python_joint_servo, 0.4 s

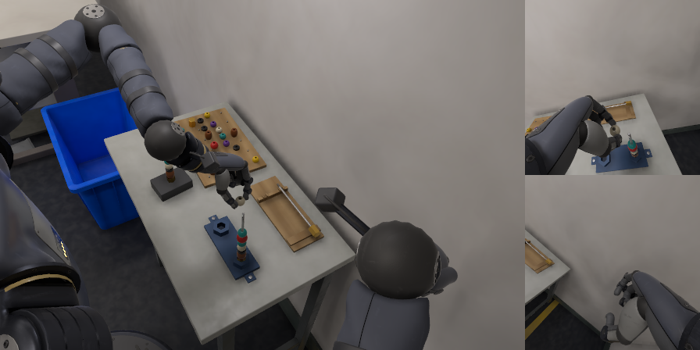R joints 130 82 -104 113 -94 79 -148, 478 -392 385, 0 0 -100, 100 0 0, 21, tips 16 22 106, 17 73 107, 6 44 74, -10 40 66, -22 39 59. L joints 100 23 -104 123 49 -72 124, 468 -40 229, 4 -37 -93, -99 -11 0, 7, tips 15 -32 124, 15 -64 125, 6 -45 62, -10 -43 56, -22 -42 51. Torso joints 726. Base. Camera 143 -465 895, 45 50 -74, 78 -62 6
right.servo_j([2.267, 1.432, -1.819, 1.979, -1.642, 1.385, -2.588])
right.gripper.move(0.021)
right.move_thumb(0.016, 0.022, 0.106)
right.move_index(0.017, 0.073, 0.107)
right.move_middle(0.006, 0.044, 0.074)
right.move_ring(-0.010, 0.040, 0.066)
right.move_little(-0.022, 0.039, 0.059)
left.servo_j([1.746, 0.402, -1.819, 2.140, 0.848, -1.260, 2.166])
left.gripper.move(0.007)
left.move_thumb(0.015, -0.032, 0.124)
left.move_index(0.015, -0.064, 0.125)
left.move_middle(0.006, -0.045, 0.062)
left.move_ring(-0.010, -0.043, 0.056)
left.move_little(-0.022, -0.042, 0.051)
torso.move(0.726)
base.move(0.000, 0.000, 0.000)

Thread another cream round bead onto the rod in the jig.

right.servo_j([2.264, 1.436, -1.821, 1.982, -1.645, 1.380, -2.588])
right.move_thumb(0.016, 0.023, 0.106)
right.move_middle(0.006, 0.044, 0.073)
right.move_ring(-0.010, 0.040, 0.065)
right.move_little(-0.021, 0.039, 0.059)
left.servo_j([1.744, 0.376, -1.804, 2.143, 0.851, -1.268, 2.174])
left.gripper.move(0.000)
left.move_thumb(0.015, -0.040, 0.122)
left.move_index(0.016, -0.056, 0.123)
left.move_middle(0.006, -0.044, 0.063)
left.move_ring(-0.010, -0.044, 0.056)
left.move_little(-0.021, -0.042, 0.051)
torso.move(0.728)
